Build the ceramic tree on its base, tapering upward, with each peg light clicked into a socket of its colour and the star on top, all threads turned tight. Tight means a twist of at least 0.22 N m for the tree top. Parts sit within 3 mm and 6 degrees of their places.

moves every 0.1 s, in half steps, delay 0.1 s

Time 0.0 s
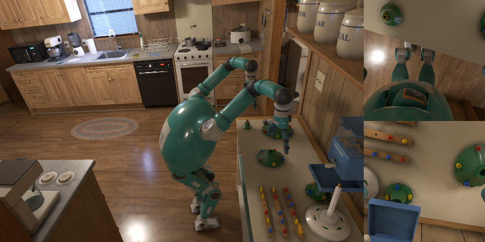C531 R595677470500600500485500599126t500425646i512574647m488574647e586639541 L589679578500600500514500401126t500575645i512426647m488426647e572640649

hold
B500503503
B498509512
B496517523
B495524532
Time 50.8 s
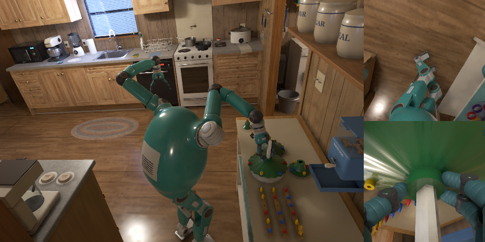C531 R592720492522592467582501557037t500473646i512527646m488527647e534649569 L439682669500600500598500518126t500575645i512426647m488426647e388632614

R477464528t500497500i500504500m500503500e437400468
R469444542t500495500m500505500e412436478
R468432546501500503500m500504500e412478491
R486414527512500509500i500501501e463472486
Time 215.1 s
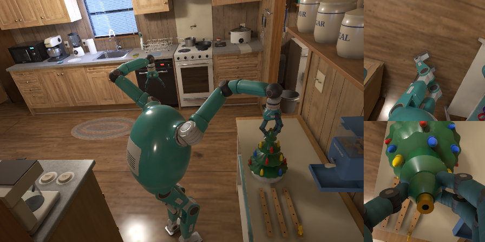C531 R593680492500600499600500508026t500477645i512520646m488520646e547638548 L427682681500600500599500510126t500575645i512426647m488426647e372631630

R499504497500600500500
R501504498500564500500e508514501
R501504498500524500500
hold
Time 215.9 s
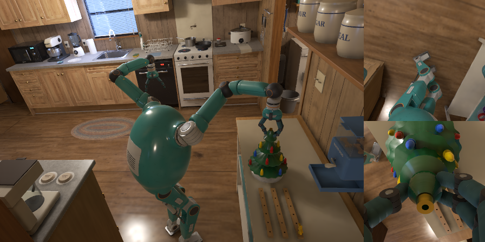C531 R593680492500600500587500450027t500477645i512521646m488520646e548640548 L427682681500600500599500510126t500575645i512426647m488426647e372632630

Rt500498500i500502500m500502500
R501504498501496503500t500497500i500503500m500503500
R501502498501486503500t500496500i500504500m500504500
R500500500500450500500t500495500i500506500m500506500
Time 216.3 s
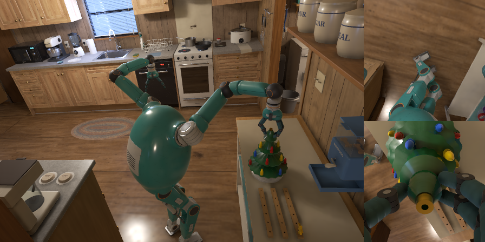C531 R593681492499600500587501451033t500473645i512524646m488523647e549640547 L427682681500600500599500510126t500575645i512426647m488426647e372632630

R497500501500412500500t500497500m500505500
R498500499500394500500i500503500e482462491
R500498500500390500500
R500498500501390498500e478460490
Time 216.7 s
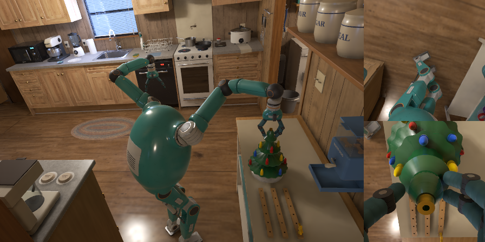C531 R593681492499600500599501513042t500470645i512529646m488528647e545633546 L427682681500600500599500510126t500575645i512426647m488426647e372632630

R501500498500392500500
R501498498500390500500e479458482
R502498501500390500500
R500498500500388500500e476456478
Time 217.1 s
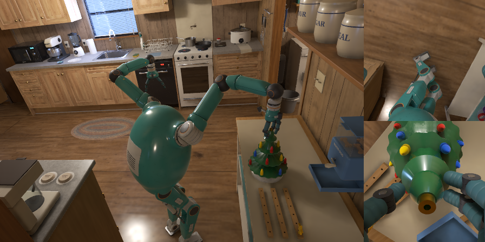C531 R593680491499600500550500587042t500470645i512529646m488529647e541625543 L427682681500600500599500510126t500575645i512426647m488426647e372632630

R500498500500390500500
R503498499501390498500
R503500499500390500500e488480485
R502498501500390500500e497496497
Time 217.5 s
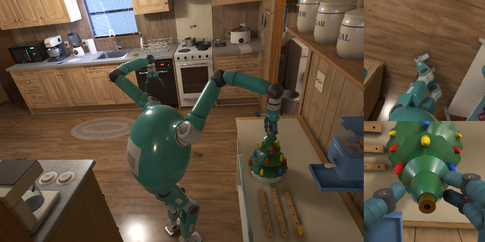C531 R593680491499600500480500598042t500470645i512529646m488529647e537618538 L427682681500600500599500510126t500575645i512426647m488426647e372631630

R502500501500390500500e501504503
R501498503501390498500e500500500
R499500502500392500500e498498499
R499500502500390500500e499500502
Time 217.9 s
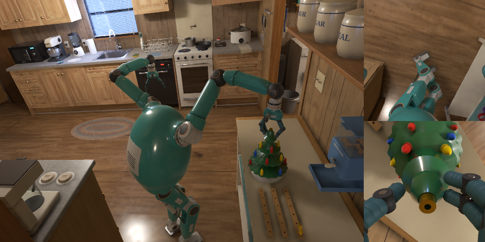C531 R594680492499600500415499552042t500470645i512529646m488529647e537618539 L427682681500600500599500510126t500575645i512426647m488426647e372632630

R502500501500390500500e499502502
R502498501500392500500e498498499
R499500502500390500500e498498499
R497498501501388498500e497498503
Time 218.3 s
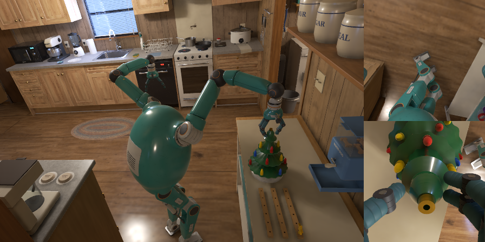C531 R594679492499600500403499474042t500470645i512529646m488529647e536617538 L427682681500600500599500510126t500575645i512426647m488426647e372632630

R497502501500390500500e499502504
R499500502500390500500e496498500
R499500502500390500500e496498499
R498498499500390500500e497498501
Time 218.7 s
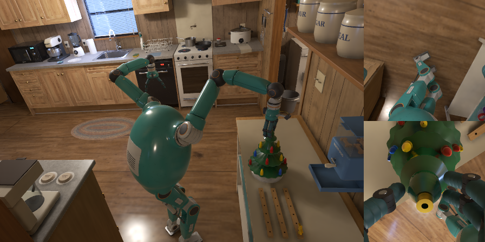C531 R593680492499600500453499412042t500470645i512529646m488529647e536617539 L427682681500600500599500510126t500575645i512426647m488426647e372632630

R498500499500396500500
R500500500500434500500e493488491
R500502500500476500500
hold
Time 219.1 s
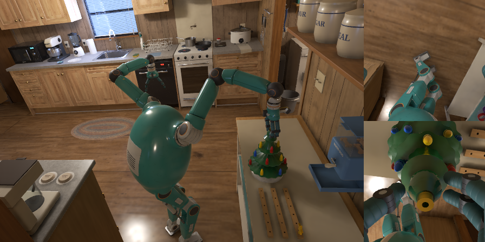C531 R593680492499600500511500401042t500470645i512529646m488529647e535616538 L427682681500600500599500510126t500575645i512426647m488426647e372632630

hold
R498500499500502500500t500503500i500496500m500496500
R498500499500504500500t500504500i500495500m500495500
R500500500500506500500m500495500
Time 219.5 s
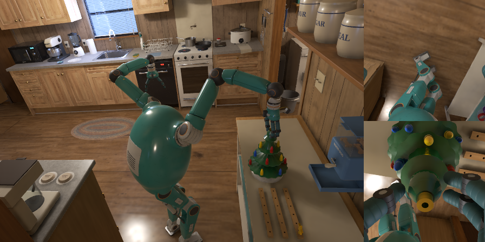C531 R593679492499600500510500401037t500472645i512526646m488526647e535616538 L427682681500600500599500510126t500575645i512426647m488426647e372632630

R502502501500506500500t500504500i500495500m500495500
R500502500500504500500t500504500i500495500m500495500
R500500500500512500500t500504500i500495500m500495500
R500500500500546500500t500499500i500499500m500499500
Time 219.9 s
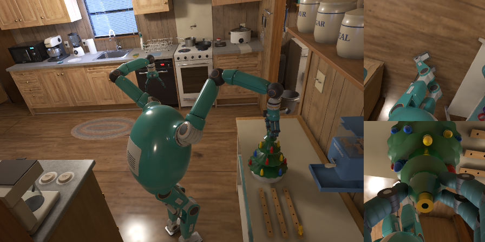C531 R593680492499600500506500400030t500475645i512522647m488522647e535616538 L427682681500600500599500510126t500575645i512426647m488426647e372632630

R499500502500584500500t500509498i500494498m500493498
R499500502500602500500t500518493i500487495m500486495
R500500500502604501500t500525490i500482493m500481493
R500500500502604501500t500523490
